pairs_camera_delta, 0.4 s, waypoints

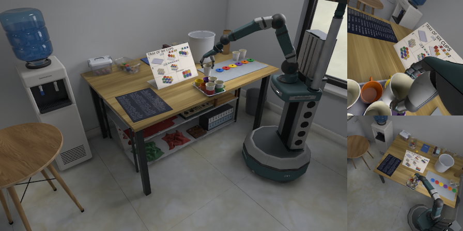R 261 -378 1867, 1 87 49, -94 -16 30, 58, tips 15 10 125, 21 83 126, 4 83 125. Base. Camera 1678, -4 -83 -56

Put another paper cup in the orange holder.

position x=-23 y=+37 z=-28 rotation rx=-0.5 ry=-3.5 rz=-2.1 grip=-15 thumb thumb_x=+0 thumb_y=+4 thumb_z=+0 index index_x=+0 index_y=-3 index_z=+0 middle middle_x=+0 middle_y=-1 middle_z=+1 | base forward=+0 left=+0 turn_left=+0.0
